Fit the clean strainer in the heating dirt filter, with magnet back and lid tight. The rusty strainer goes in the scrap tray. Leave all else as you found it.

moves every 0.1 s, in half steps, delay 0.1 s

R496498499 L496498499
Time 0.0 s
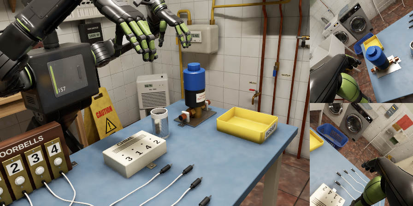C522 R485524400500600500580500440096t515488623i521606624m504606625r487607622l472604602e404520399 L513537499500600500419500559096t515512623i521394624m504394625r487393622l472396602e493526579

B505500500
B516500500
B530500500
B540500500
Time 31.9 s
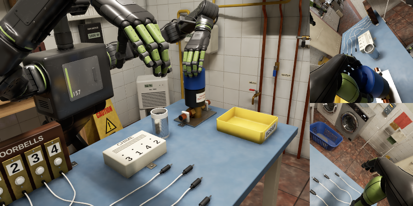C522 R491524367500600500580500440096t515488623i521606624m504606625r487607622l472604602e412523375 L530557471500600500551500586072t515495625i521408625m504407625r487413622l473412609e519532555

L498498500502430500500t501471497r500504500
L498498502502410500500l499498499e478486546
L498498502500402498500
L498498500500402498500
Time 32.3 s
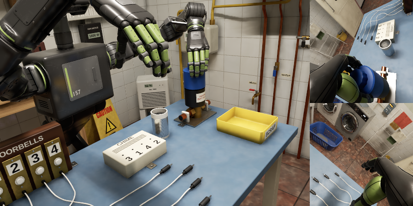C522 R491524367500600500580500440096t515488623i521606624m504606625r487607622l472604602e411523375 L530557471500600500498500600072t516495625i521409625m504408625r487414622l473416611e515530563

L500498500500402500500
L500498500500400500500e494460483
L500498500502398498500
L500498500502396498500
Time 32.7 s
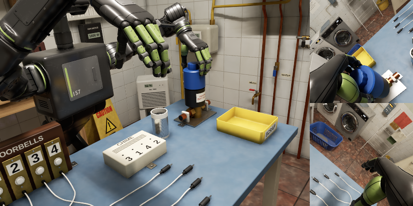C522 R491524367500600500580500440096t515488623i521606624m504606625r487607622l472604602e411523375 L529557470500600500432500573072t516495625i522409625m504408625r487414622l473416611e513524564

L500498500500392500500e502442424
L500498500500388500500
L498498502500388500500e494446401
L498498500500390500500t499471497r501504499e476432400
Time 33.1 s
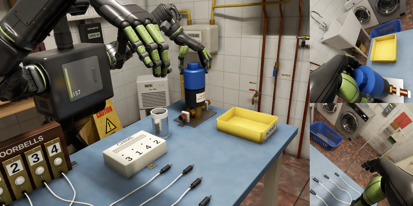C522 R491524367500600500580500440096t515488623i521606624m504606625r487607622l472604602e412523375 L530557470500600500400500500072t516496625i522409625m504408625r487414622l473416611e513512549

L498498502502390500500e458424400
L498498502502390500500e458442402
L498498502500390498500e469470409
L496498501500404498500e475484426
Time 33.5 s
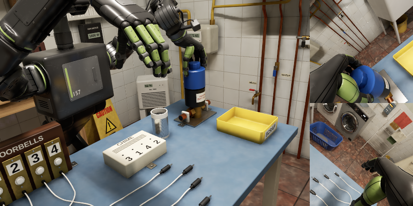C522 R491524367500600500580500440096t515488623i521606624m504606625r487607622l472604602e411523375 L531557470500600500432500426072t516496625i522409625m505408625r488415621l473416611e506499528

L496498501500422500500
L496496501500452502500
hold
L494498501500498500500
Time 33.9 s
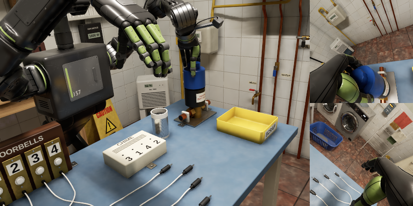C522 R491524367500600500580500440096t515488623i521606624m504606625r487607622l472604602e411523375 L531556470500600500475500403072t516496625i522409625m505408625r488415621l473416611e503497516

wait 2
Lt498475498i498516500m500508500r500503500
Lt499489500i499507500m500503500r500501500l500499500
Lt500501500i500499500m500499500r500499500
Lt500503500i500497500m500497500r500497500l500497499
Lt500504500i500496500m500495500r500495500l500496499
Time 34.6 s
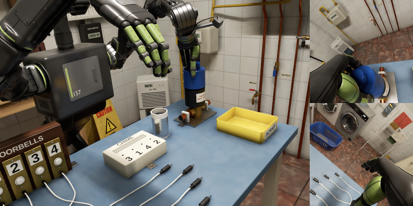C522 R491524367500600500580500440096t515488623i521606624m504606625r487607622l472604602e411523375 L531556470501600500475500403074t517497625i522408625m505407625r488414621l473415611e503497516

Lt499511499i499490500m500488500r500483500l499485494
Lt499511499i499491500r500486500l499487495
L500500500t499508499i499496500m500494500l500491496
Lt499503499i500498499r500495500l500493497
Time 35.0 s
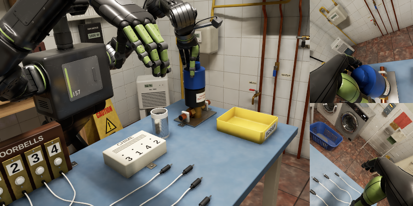C522 R491524367500600500580500440096t515488623i521606624m504606625r487607622l472604602e411523375 L530556470501600500475501403096t516508624i521397625m505396625r488400622l473405607e503497516

Ll499494497
L498498502500502500500l499494497
L498498502500520500500i500497499l499495498
L498498500498546500500e497490522
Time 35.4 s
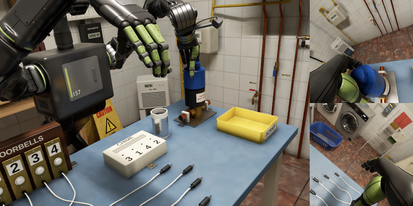C522 R491524367500600500580500440096t515488623i521606624m504606625r487607622l472604602e411523375 L530556470500600500474501403096t515511623i521399626m505395625r487395622l473400605e503498516

L498498500498574500500
L498498502500596500500
L498498504500606500500e508500582
L498498504500610500500
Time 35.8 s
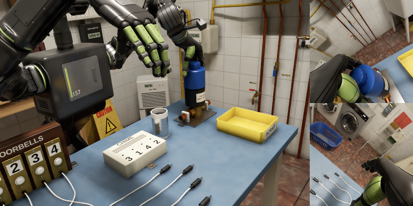C522 R491524367500600500580500440096t515488623i521606624m504606625r487607622l472604602e411523375 L530557469500600500437500422096t515511623i521398625m505395625r487394622l472397603e504496525

L496498503500610500500e513526600
L497500506500608502500
L497498506500608502500e515556605
L497498506500610500500
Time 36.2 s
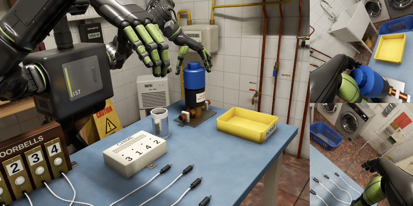C522 R491524367500600500580500440096t515488623i521606624m504606625r487607622l472604602e411523375 L529557470500600500400500504096t515511623i521398625m505395625r487394622l472397603e506501547

L497498506500606500500
L499500506500598500500e507562559
L499500504500596500500
L498498502500596502500e518560518
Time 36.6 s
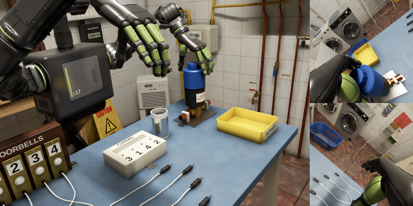C522 R491524367500600500580500440096t515488623i521606624m504606625r487607622l472604602e412523375 L529557471500600500433500574096t515511623i521397625m505395625r487394622l472397603e509515564

L500498502500596502500e531570496
L499500504500600500500e538570473
L499500504500600500500
L498498500498586500500
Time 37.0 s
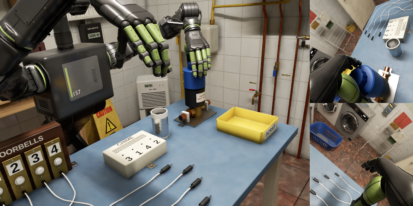C522 R491524367500600500580500440096t515488623i521606624m504606625r487607622l472604602e412523375 L530557471500600500499500600096t515511623i521397625m505395625r488394622l472397603e515529564

L496496498498564500500
L496498499500536500500
L496498499
hold
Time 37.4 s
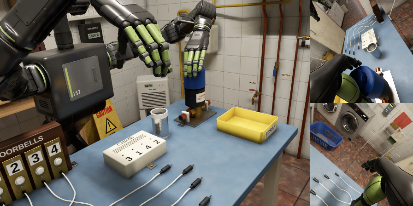C522 R491524367500600500580500440096t515488623i521606624m504606625r487607622l472604602e411523375 L530557471500600500544500590096t515511623i521397625m505395625r488394622l472397603e518532556

hold
Lt500489501i500505500m499507500r500507500l500504502
Lt500484501i500510500m499512500r500512500l500508504
Lt500485501m500512500r500511500
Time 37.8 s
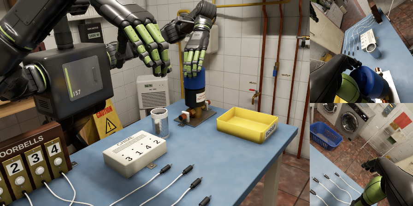C522 R491524367500600500580500440096t515488623i521606624m504606625r487607622l472604602e411523375 L530557471500600500546500589089t515505624i521402627m504399625r488399622l472399604e518532556

Lt500487500i500506498m500512500r500511500
Lt499500500i500495499m500512500r500511500l501512503
Lt500491500i500502501m500501500r500503500l500505502
Lt501478499i500509501m500503499l500502501
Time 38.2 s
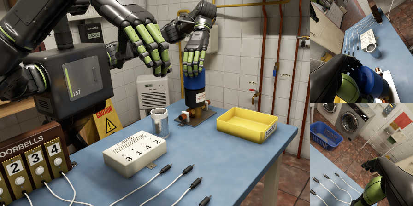C522 R491524367500600500580500440096t515488623i521606624m504606625r487607622l472604602e411523375 L530557471500600500546500589076t515498624i521405625m504409626r488413622l473411608e518532556

Lt502466496i500516500m500506499
L498496500500494500500t501466496i499514500m500509499r500502500
L496496498500468500500i499516500m501511499r500504500l500501501
L497496496500440498500m501512499
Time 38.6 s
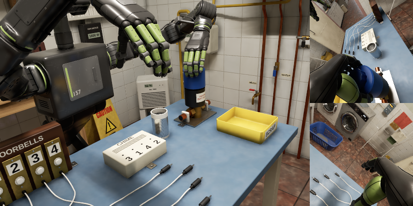C522 R491524367500600500580500440096t515488623i521606624m504606625r487607622l472604602e412523375 L530557472500600500542500591072t516494624i521408626m504407625r487412622l472409609e518532557

L499496496500418498500r500504500
L499496496500404500500t501467495e479480536
L501498496500398500500
L502496496500398500500
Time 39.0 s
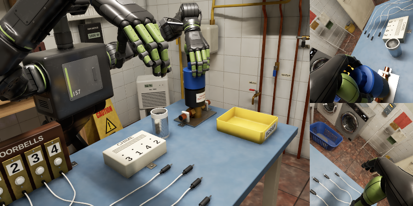C522 R491524367500600500580500440096t515488623i521606624m504606625r487607622l472604602e411523375 L529557471500600500480500598071t516494624i521408626m504407625r487413622l472412610e515530564

L502496498500398500500
L502498498500396498500e499450460
L504496499500392498500
L504496499500388500500
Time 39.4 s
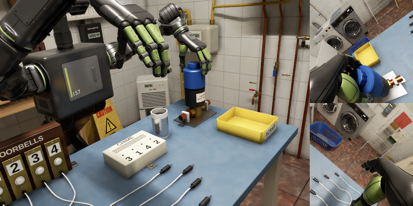C522 R491524367500600500580500440096t515488623i521606624m504606625r487607622l472604602e412523375 L529557470500600500418500557071t517494624i521408626m504407625r487413622l472412610e514522561

L506496501502388500500e500444405
L504498501502388500500t498467495m500511500r501503500e489438400
L504498502502388498500e468422399
L503498504502388498500e456422400
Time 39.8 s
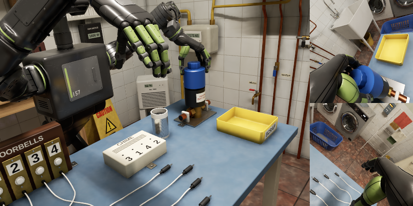C522 R491524367500600500580500440096t515488623i521606624m504606625r487607622l472604602e412523376 L530557469500600499402500478071t516495624i521408626m504407625r488413622l472412610e513510543

L501496508502386500500e464448405
L501496508502386500500e469472411
L499496508502398502500e481490425
L497496508502416502500e491500446
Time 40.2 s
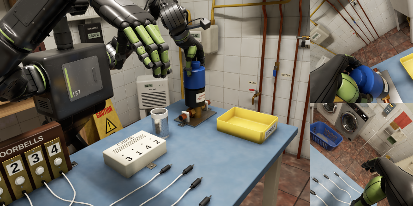C522 R491524366500600500580500440096t515488623i521606624m504606625r487607622l472604602e411523375 L531556470501600499451500413071t515495624i521408626m504407625r488413622l472412610e505498523

L495496507502446502500e492500465
L495496505502476500500
hold
hold
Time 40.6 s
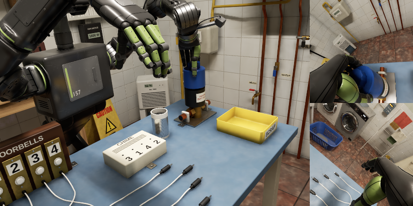C522 R491524366500600500580500440096t515488623i521606624m504606625r487607622l472604602e411523375 L531556470501600500482500402071t515495624i521409626m504407625r488413622l472412610e503497515

Lt501469496i499515500m500510499
Lt500485500i499507501m500505500r500501500l500499500
Lt500501500i500499500m500499500r500499500
Lt500502500i500498500m500497500r500497500l500498499
Lt499503500i500495500m500495500r500495500l500496499
Lt499512499i500489499m500489500r500487500l500490496
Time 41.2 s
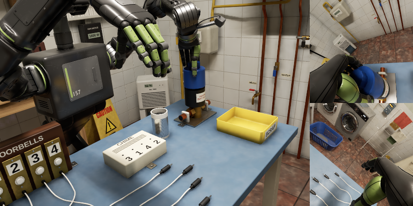C522 R491524367500600500580500440096t515488623i521606624m504606625r487607622l472604602e411523375 L531556471501600500482500402077t516499624i521407626m504405625r488411622l472411609e503497515

L496500501t499514499i500489499m500489500r500488500l500488495
Li500494499m500494500r500491499l500491495
Lt500503500r500494499
hold
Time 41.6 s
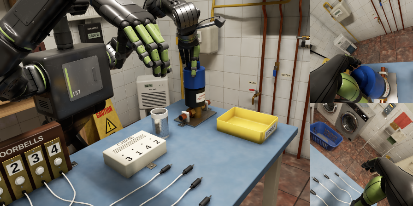C522 R491524367500600500580500440096t515488623i521606624m504606625r487607622l472604602e411523375 L531556471501600500482500402096t515513623i522395625m504395626r488397622l473400604e503497515

Lt500499501r500498500l499497498
L498498500500520500500l499496498
L496498498500550502500
L496498498500578502500
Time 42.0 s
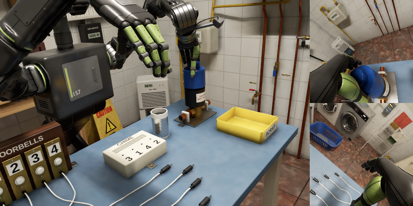C522 R491524367500600500580500440096t515488623i521606624m504606625r487607622l472604602e411523375 L531556470500600500471500404096t515512623i522395625m504395626r488394621l472399604e503497516

L496498501498596500500e500488563
L496498503498606500500
L496498503500610500500
L498498504500610500500e514522599
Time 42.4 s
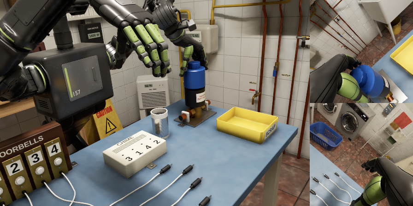C522 R491524367500600500580500440096t515488623i521606624m504606625r487607622l472604602e411523375 L530556470500600500420500440096t515511623i522395625m504395626r488395621l472396603e503495529

L498498504500608500500
L497498506500610500500
L497498506500610502500e513566600
L497498506500606502500
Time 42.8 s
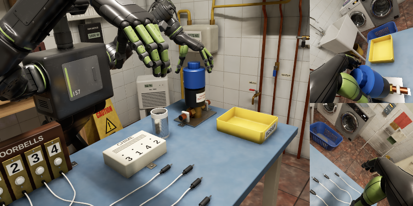C522 R491524367500600500580500440096t515488623i521606624m504606625r487607622l472604602e411523375 L529556470500600500402500519096t515511623i522395625m504395626r488395621l472396603e507504551

L497498506500600500500
L499498506500596500500e509558543
L499498504500594502500
L500498502500594502500e524560503
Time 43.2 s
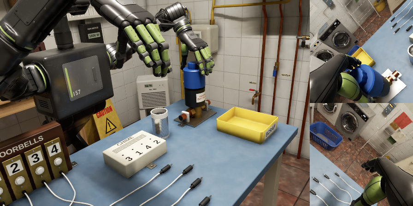C522 R491524367500600500580500440096t515488623i521606624m504606625r487607622l472604602e412523375 L529556471500600500450500587096t515511623i522395625m504395626r488395621l472396603e509517566

L500498502500598500500e537572480
L499500504500602500500
L498500502498594500500
L496496498498582500500
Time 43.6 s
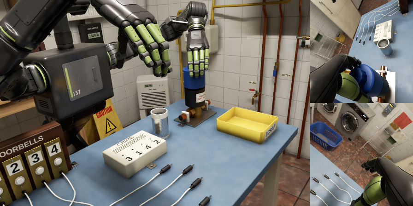C522 R491524367500600500580500440096t515488623i521606624m504606625r487607622l472604602e412523375 L530557472500600501512499599096t515511623i522395625m504395626r488395621l472396603e515530563

L496498498500552500500
L496498498500520500500
hold
hold
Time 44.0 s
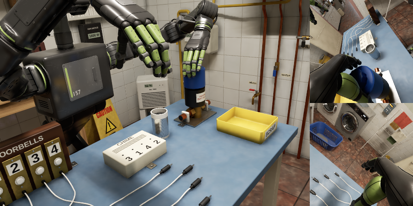C522 R491524367500600500580500440096t515488623i521606624m504606625r487607622l472604602e411523375 L530557471500600500550500587096t515511623i522395625m504395626r488395621l472396603e519531556

Lt500494502i499504501m500503500r500504500l500502501
Lt500485502i499515501m500511500r500512500l500509505
Lt500487501m500511500r500512500l500508504
Lt500492499i500510499m500511499r500512500l501507503
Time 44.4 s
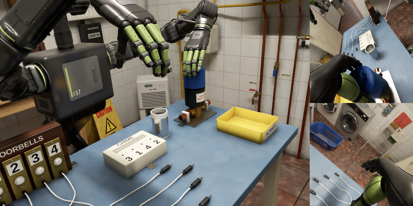C522 R491524367500600500580500440096t515488623i521606624m504606625r487607622l472604602e411523375 L530557471500600500549500587081t515501626i521406626m504402626r488403621l472402606e519531555

Lt499500500i500496500m500511500r500512500l501508503
Lt499503500i500499500m500503500r500507500l500508502
Lt500492500i500505500m501500500r500501500l500503501
Lt500483500i500511500m500503500
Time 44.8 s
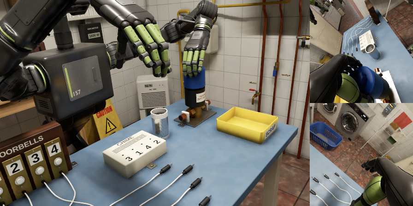C522 R491524367500600500580500440096t515488623i521606624m504606625r487607622l472604602e411523375 L529557471500600500549500587077t515500625i521407626m504408625r488414622l472412609e519531555

L500498502500498500500t501476499i500513500m500506499r500502500
L498496502500480500500t501479499m500507499r500504500
L498496500500454498500t501479499i499514500m500509499r500505500l500502500
L498496500500428498500
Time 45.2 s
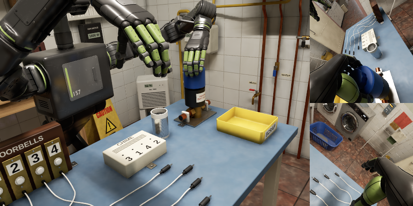C522 R491524367500600500580500440096t515488623i521606624m504606625r487607622l472604602e411523375 L530557471500600500540500592073t516496625i521409625m504408625r487413622l472411609e518531557

L498496500500410500500t500479499m500508500l500501500
L500496500500400500500
L500494500500398498500
L502494500502398498500e491462495
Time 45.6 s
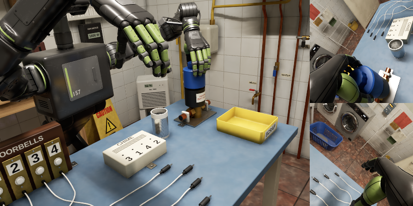C522 R491524367500600500580500440096t515488623i521606624m504606625r487607622l472604602e411523375 L529557471500600500474500597072t517496625i521409625m504408625r487414622l472412609e514530565

L502494500502398500500t498479499
L502494500500398498500
L502494500500394498500e502442434
L502494500500390500500t496479499
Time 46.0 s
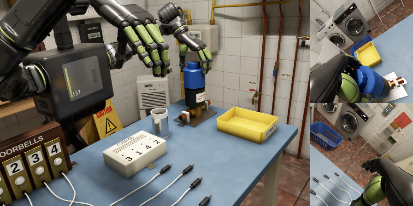C522 R491524367500600500580500440096t515488623i521606624m504606625r487607622l472604602e412523375 L530556470500600500415500552072t517496625i521409625m504408625r487414622l472412609e514521560

L502492502500388500500
L502492502502390500500e482434401
L500494502502390500500e458412400
L499492506500388498500e454424403
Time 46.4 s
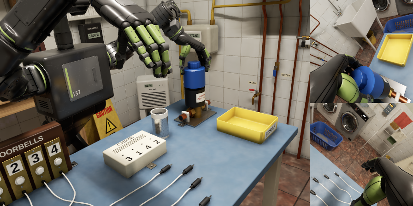C522 R491524367500600500580500440096t515488623i521606624m504606625r487607622l472604602e412523375 L531556470499600500402499483072t516497625i521410625m504409625r487415622l472412609e512508541

L499492506500390498500e463454409
L497490506500390500500e473478414
L497490506500390500500e484496423
L495490505500396500500e484498433
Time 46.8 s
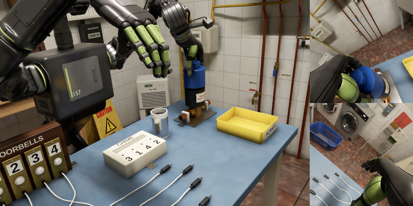C522 R491524367500600500580500440096t515488623i521606624m504606625r487607622l472604602e411523375 L531556470500600500456500410072t516497625i521410625m504409625r487415622l472412609e504497522

L495490505500416500500e484498450
L496490503500440500500t497478498i499512500r501503500e484498464
L494490503500470500500e491498479
L494490501
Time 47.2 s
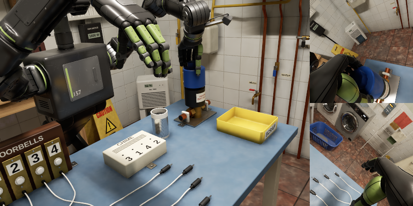C522 R491524367500600500580500440096t515488623i521606624m504606625r487607622l472604602e411523375 L531556471500600500512500401073t515497625i521410625m504409626r488415622l472412609e501496511

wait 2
Lt498485500i499508500m500504499r500502500
Lt499497500i500502500m500501500r500501500
Lt500502500i500498500m500498500r500498500l500499500
Lt500503500i500496500m500496500r500496500l501499500
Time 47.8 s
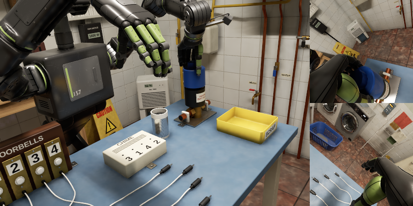C522 R491524367500600500580500440096t515488623i521606624m504606625r487607622l472604602e411523375 L531555471501600500513500401075t516498624i522409625m504408625r488414622l472412609e500496510

Lt500506500i500493500m500493500r500491500l501495499
Lt500512499i499487499m500488500r500482500l500488495
Li499490499m500491500l499488495
Lt500505499l499490495
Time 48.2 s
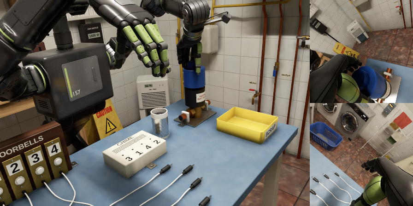C522 R491524367500600500580500440096t515488623i521606624m504606625r487607622l472604602e411523375 L531554471500600500512500401096t515509624i521397625m504398626r488399622l473403606e500496510

hold
Ll500499499
hold
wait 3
L500498502500506500500
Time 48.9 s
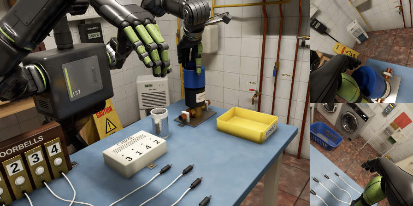C522 R491524367500600500580500440096t515488623i521606624m504606625r487607622l472604602e411523375 L531555471500600500512500401096t516511623i521395624m504395626r488395622l473400605e500496510

L498498500500530500500
L498498498500558500500
L496498499500584500500
L496500499500600500500e493478554
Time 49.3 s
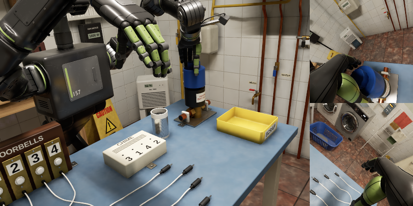C522 R491524367500600500580500440096t515488623i521606624m504606625r487607622l472604602e411523375 L531555470500600500489500401096t516511623i521395624m504395626r488395622l473400605e500495513

L498500502500608500500
L498498502500608500500
L496500503500608502500
L496500503500610502500e529536604
